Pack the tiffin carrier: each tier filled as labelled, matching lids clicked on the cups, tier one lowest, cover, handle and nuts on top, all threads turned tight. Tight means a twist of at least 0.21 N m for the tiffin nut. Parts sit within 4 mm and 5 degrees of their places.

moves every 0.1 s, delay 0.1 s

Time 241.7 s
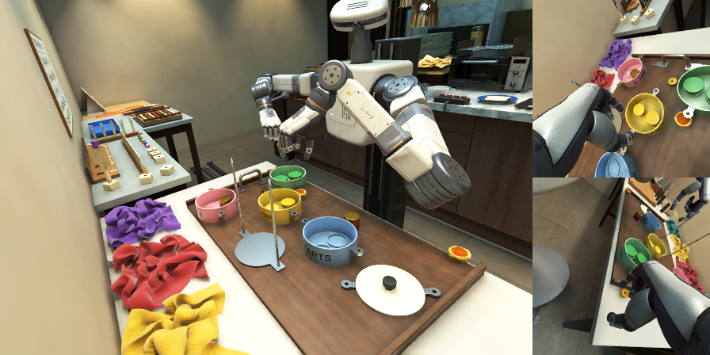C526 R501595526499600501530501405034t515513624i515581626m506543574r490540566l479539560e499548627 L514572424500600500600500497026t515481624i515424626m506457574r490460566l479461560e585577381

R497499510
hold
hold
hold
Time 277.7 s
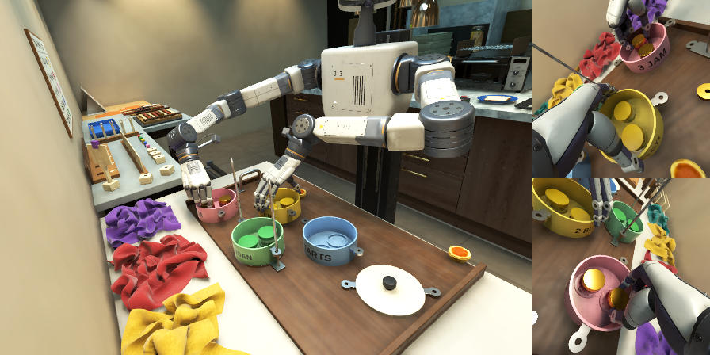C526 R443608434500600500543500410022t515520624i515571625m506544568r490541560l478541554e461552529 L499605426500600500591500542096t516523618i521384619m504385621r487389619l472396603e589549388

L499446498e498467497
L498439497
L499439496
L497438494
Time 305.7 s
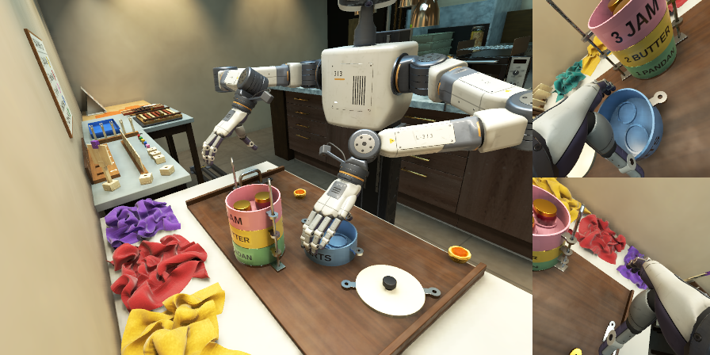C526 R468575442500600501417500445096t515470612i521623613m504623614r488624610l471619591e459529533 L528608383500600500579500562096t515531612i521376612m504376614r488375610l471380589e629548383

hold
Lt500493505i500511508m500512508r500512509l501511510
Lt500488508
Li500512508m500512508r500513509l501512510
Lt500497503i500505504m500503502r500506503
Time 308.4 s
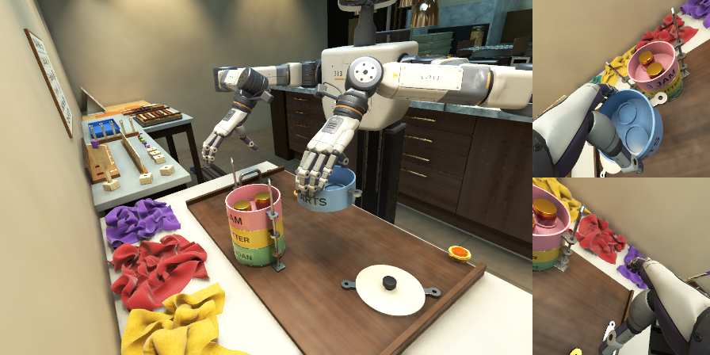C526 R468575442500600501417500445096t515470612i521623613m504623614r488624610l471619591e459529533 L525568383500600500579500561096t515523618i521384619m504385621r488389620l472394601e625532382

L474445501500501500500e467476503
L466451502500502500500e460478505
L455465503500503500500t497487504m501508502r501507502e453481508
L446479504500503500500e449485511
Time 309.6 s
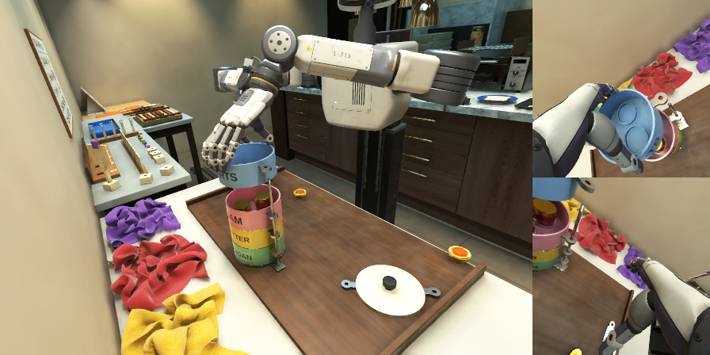C526 R468575442500600501417500445096t515470612i521623613m504623614r488624610l471619591e459529533 L484555384500600500583500555096t515523617i522384619m505385621r488389620l472394601e585525389

hold
hold
L500500500
L500500501500500501500t498488504i498514505r502508502
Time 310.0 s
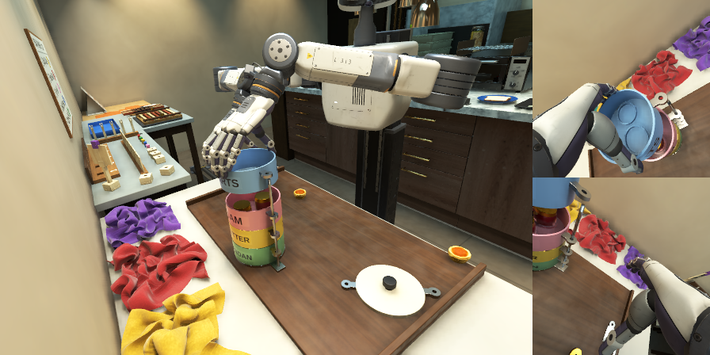C526 R468575442500600501417500445096t515470612i521623613m504623614r488624610l471619591e459529533 L484556384501600500583499555096t515523617i522384619m505385621r488389620l472394601e585526389

L501501505500500502500
L502502508500499502500
L502503507500499502500e505500498
L501503503e503498499
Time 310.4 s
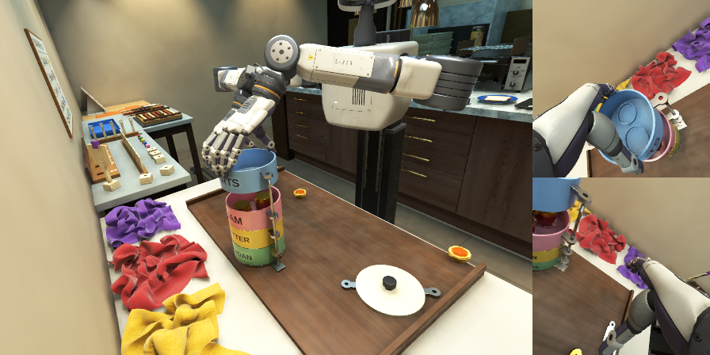C526 R468575442500600501417500445096t515470612i521623613m504623614r488624610l471619591e459529533 L484557386499600500583501556096t515523617i521385619m505386622r488390620l472394601e586527388

L500503500
L500504500
L500506500
L500508500
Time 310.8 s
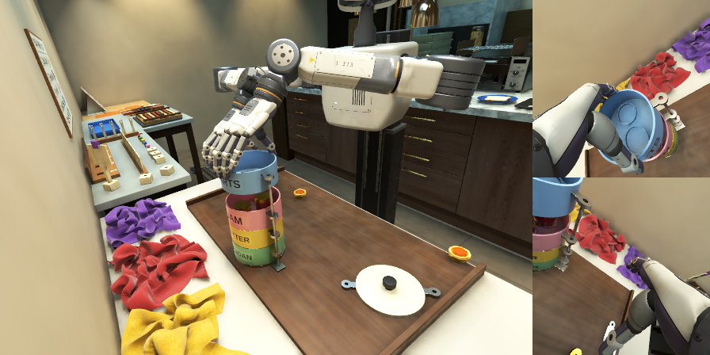C526 R468575442500600501417500445096t515470612i521623613m504623614r488624610l471619591e459529533 L484559387498600500583502556096t515523617i521385619m505386622r488390620l472394601e587527388

L500506500
hold
hold
hold
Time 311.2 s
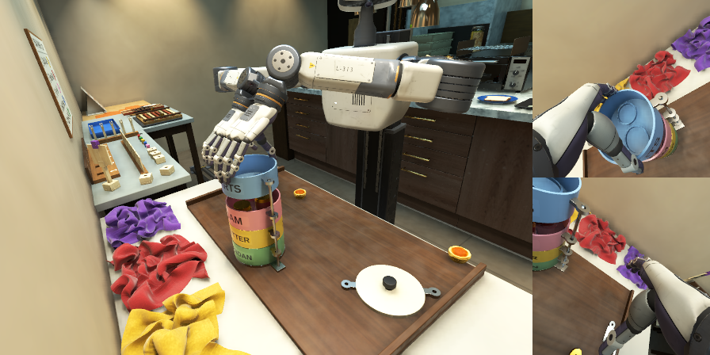C526 R468575442500600501417500445096t515470612i521623613m504623614r488624610l471619591e459529533 L484561387498600500583502556096t515523617i521385619m505386622r488390620l472394601e587528388

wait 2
L501501499
L501503499
L500504500
L500505501t497488504i497513504m500507501
L500504501
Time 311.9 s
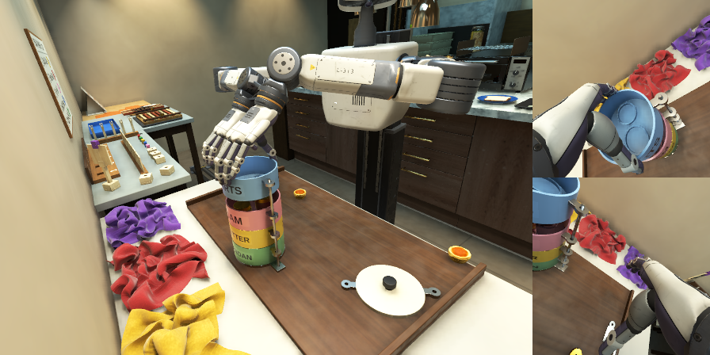C526 R468575442500600501417500445096t515470612i521623613m504623614r488624610l471619591e459529533 L484562386498600500583502556096t515523617i521385619m505386622r488390620l472394601e587528388

hold
hold
hold
L500506500
L500513500
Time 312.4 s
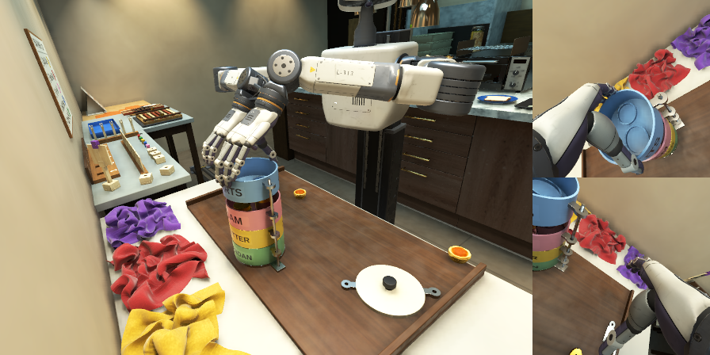C526 R468575442500600501417500445096t515470612i521623613m504623614r488624610l471619591e459529533 L484563387498600500583502556096t515524617i521385619m504386621r488390620l472394601e587529387

L500516500
L500512500
L500507500
hold
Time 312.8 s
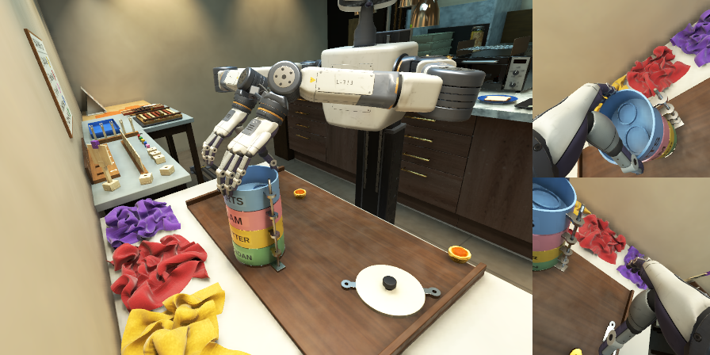C526 R468575442500600501417500445096t515470612i521623613m504623614r488624610l471619591e459529533 L484569386498600500583502556096t515524617i521385619m504386621r488390620l472394601e587532387

hold
Rt500501501i499499501m500499501
Rt500504504i498495504m499488503r499491504l500499501
Rt502509507i496489508m500445496r499456506l501480512 L500501500500500500500t496488503i499512504r502508502
Rt502513508i495485509m501429475r501424482l505443511
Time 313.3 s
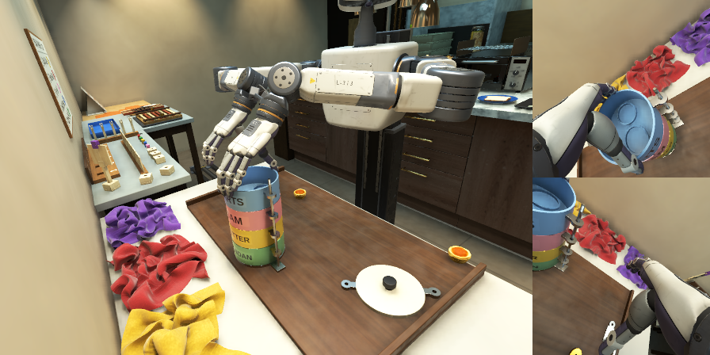C526 R468575442500600501417500445096t515472614i520622614m504621615r488623611l471619591e459529533 L484569387498600500583501556096t515524617i521385619m504386621r488390620l472394601e587532387

Rt502513507i496487507m502439461r503429459l508424483
Rr503459453l506442458
Rt498505502r502488474l504475458 L500500500
Rm501498493r500498492
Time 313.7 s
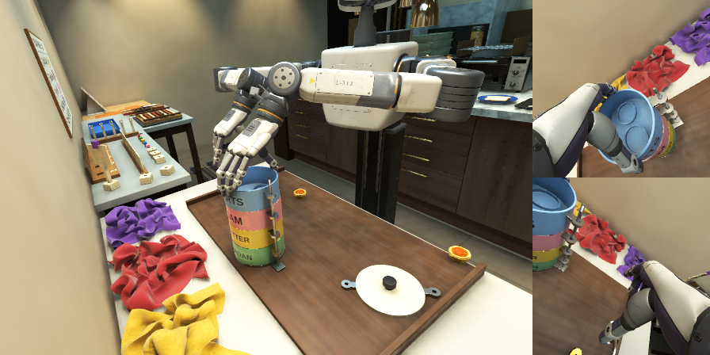C526 R468575442500600501416500445076t517485622i516607623m505547583r490542579l478542582e459529533 L484569387498600500583501556096t515523617i521385619m504385621r488390620l472394601e587532387

Rm501498495r500500498
R503502500500497500500t500512502i500489502r500501495l500500498 L500501500t498494503i499506503m500504501r501504501
R510506501500492500500m500499498 Lt499500500i500500501m500500501r500500501
R518511502500485500500t500512501i500488501 Lt499502499i500498499m500498499r500498499l500498498
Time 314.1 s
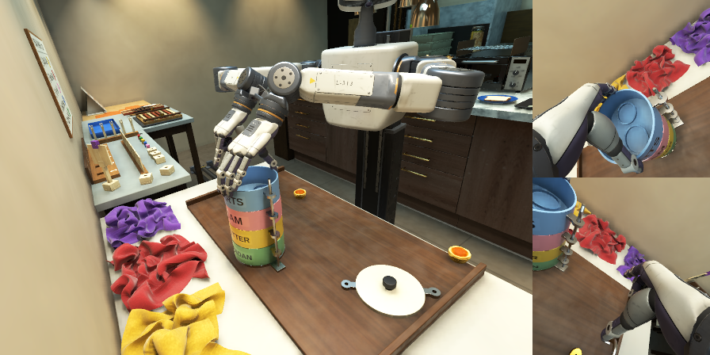C526 R469575442500600501417500444069t515489623i515604624m506544575r490540569l479539560e459529534 L484569387498600500583501556096t515523617i521384619m504385621r488389620l472394601e587532387

R526515503500478500500t500511500i500489500 Lt505504497i500496497m500496497r500496497l500496497
R532519503500474500500t500510500i500489500e498508512 L500495500t501507495i500494493m500491492r501490492l500489491
R534520503500472500500t500511500i500489500 L500483500t498507494i500493493r501490492l500489491
R535520503500472499500t500501500i500499500 L505470500500501500500t497503497i500496497m500495496r500491493l499490492
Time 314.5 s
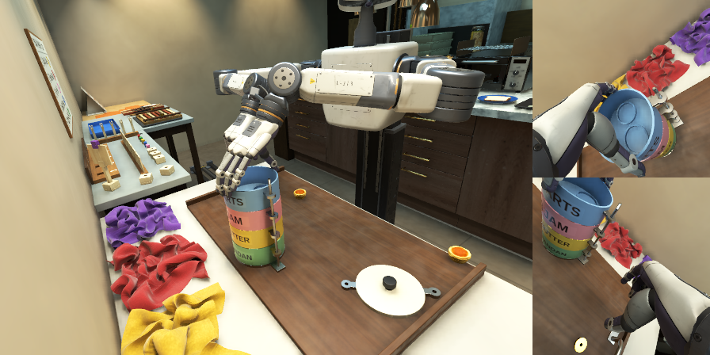C526 R478580443499600501434500425045t515505625i515587626m506544574r490541566l478539560e458532537 L484569387498600500583501556096t518528615i521380616m504381618r487385617l472390598e587532387

R534519504500472499500t500507500i500493500m500500498r500500499l501500499 L515464502499503500500t498500500i500499500
R535519504500472499500t500502500i500497500m500500499r500499500l501500500 L518469502499504500500t500498501m500501500l500498498
R535520503500471500500m500500501 L512484501
R534520503500472500500t500502500m500500501r500500501e500507501 Li500501500m500501500
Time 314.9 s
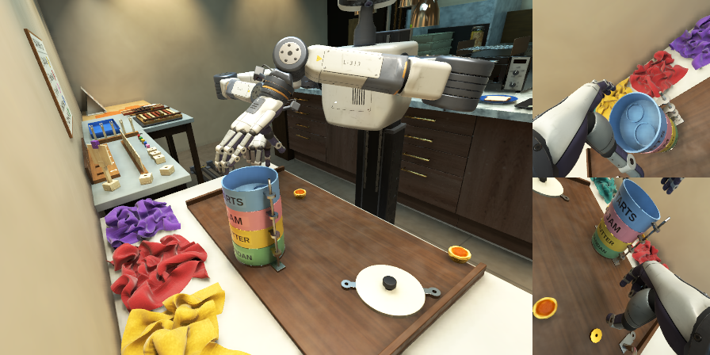C526 R491588445499600501468500405035t515512625i515580626m506544573r490540566l479539559e457536540 L488557387498600499584502554096t515531612i521376613m504376614r488376610l471381591e591527386

R533520503500472499500t500505499i500493499r500500499 Le501497500
R531518503499472499500t500502500i499500500r500501500 L499500500
R530517503499472499500i500501500
R527517502500474499500
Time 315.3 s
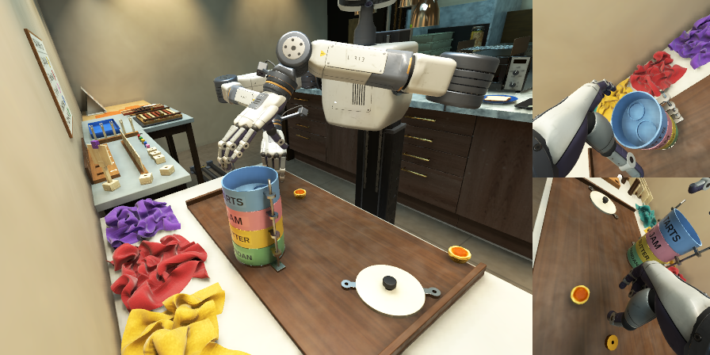C526 R504596446499600500506500400029t515516624i515576625m506544574r490540566l479539559e458539540 L489556387498600500585502553096t515530612i521377613m504377614r488376610l471381591e591526386

R523516501500476499500
R519517501500482500500
R516519502
R512517502500497500500
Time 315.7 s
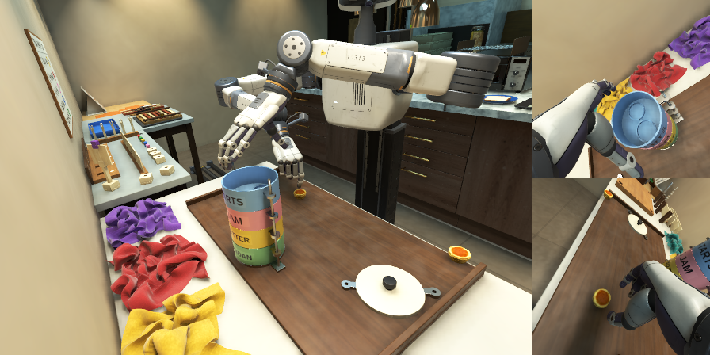C526 R514602447499600500537500407032t515514625i515579626m506544574r490541566l479539560e458542537 L489556387498600500585502553096t515530612i521377613m504377614r488376610l471381591e591525386

hold
hold
hold
hold
hold
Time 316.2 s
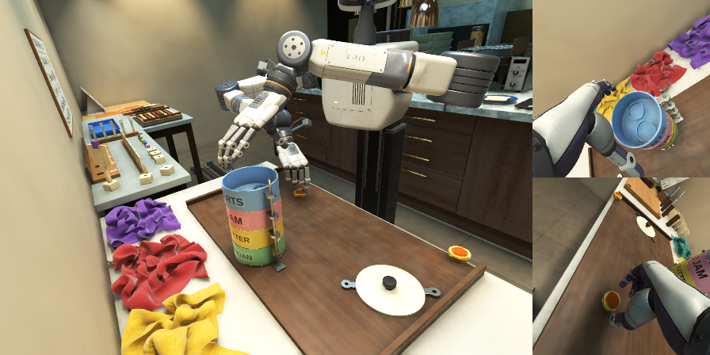C526 R517606448500600500539500408032t515514625i515579626m506544574r490541566l479539560e459545536 L489556387498600500585502553096t515530612i521377613m504377614r488376610l471381591e591525386

Lt500499501i499501501m500501501r500500501
Lt500496503i498504504m499515503r500509504l500501500
Lt502491507i496510508m500555496r500545506l501520512
Lt501487508i495515509m501571476r501576482l504557511
Lt500486508i496514508m503560462r502571459l507575484
Lt501491505i498509504r502540452l506558457
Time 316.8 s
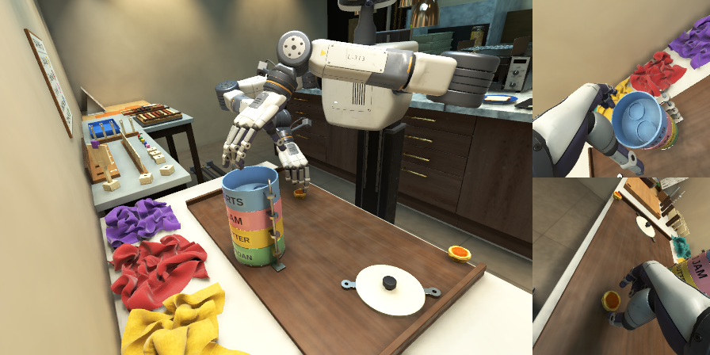C526 R517606448499600500539500408032t515514625i515579626m506544574r490541566l479539560e459545536 L489556387498600500585502553096t516522618i518386620m504427611r488420615l473404604e591525386

Lt500495502m501509483
Lt499498501m500502493l500503480
Lm500501494r500501497l501500496
Lr500500498l501500498
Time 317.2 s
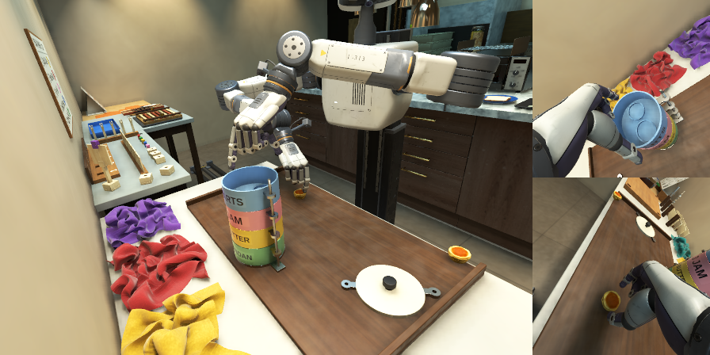C526 R517606448499600500539500408032t515514625i515579626m506544574r490541566l479539560e459545536 L489556387498600500585502553073t516513623i516394624m506456578r490459568l478462562e591525386

hold
Lr500500499
Ll500500499
hold
R500503500 L504501499500501500500t500486502i499515502
R500510500 L514504496499504500500t500484502i499518502
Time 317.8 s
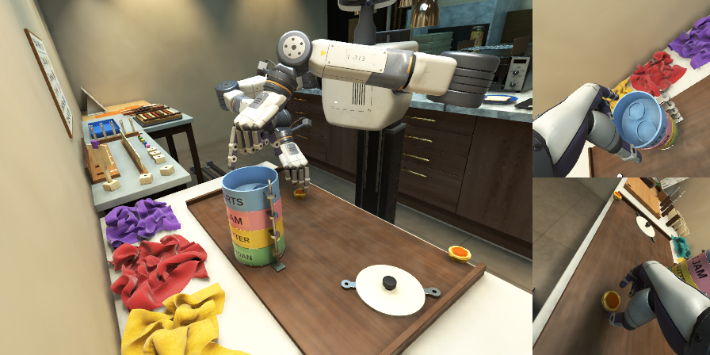C526 R517606448499600500539500408032t515514625i515579626m506544574r490541566l479539560e459545536 L489556387498600500585502553071t515512623i516395624m506456574r490460566l479461560e591525386

R500516500 L528508493498507499500t500486501
R501517499 L543512490497510499500t500491500i500511500
R501514499 L553514488497512499500t500492500i500510500
R501508500 L557515487496513500500t500498500i500499500
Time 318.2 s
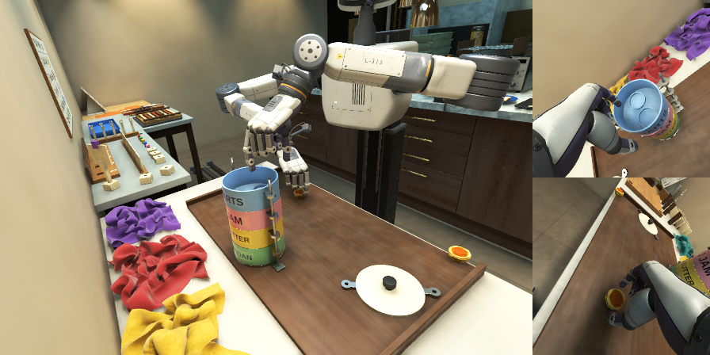C526 R516611448500600500539500408032t515514625i515579626m506544574r490541566l479539560e459548535 L499558385499600497589502546046t515496625i515413626m506456574r490460566l479462560e602528383

L559517487496513499500t500493500i501505500m500500499r500500499l500499499e566510495
L557516487496513499500t500499500i500503500m500500501r500500501
L557516487497513499500t500499499i500503499r500500501
L557517487497514499500t500498500i500501500m500500501r500500501
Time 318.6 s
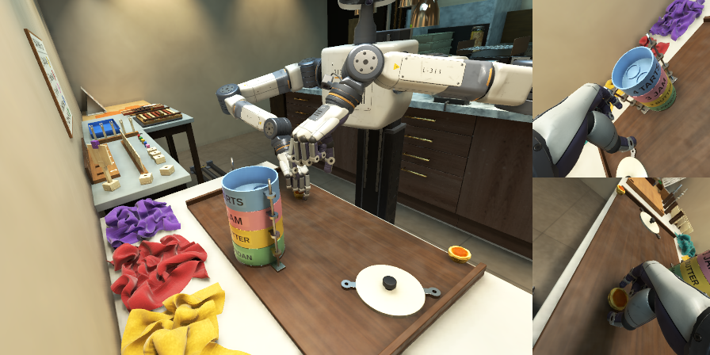C526 R517613448500600500539500408032t515514625i515579626m506544574r490541566l479539560e459548535 L522564381499600492596504529036t515489625i515419626m506456574r490460565l479461559e626532382

L558516486497514499500
L557515487496513499500t500499500i500502500
L557515487496513499500t501492499i501510499m500500498r500500498l500500499
L557516487496513499500t500499500i500503500m500500499r500500499l501500500
